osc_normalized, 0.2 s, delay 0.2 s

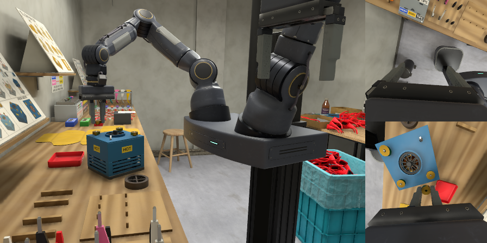R 473 -233 172, 0 -1 -100, 99 11 0, 22. L 299 438 343, 0 0 -100, 0 -100 0, 110. Base. Camera 654 744 337, -46 -87 -17, -88 47 2

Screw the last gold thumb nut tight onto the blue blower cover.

[-0.028, 0.138, 0.004, -0.005, 0.001, 0.228, 0.81, 0.000, 0.000, 0.000, 0.000, 0.000, 0.000, -1.00, 0.000, 0.000, 0.000]
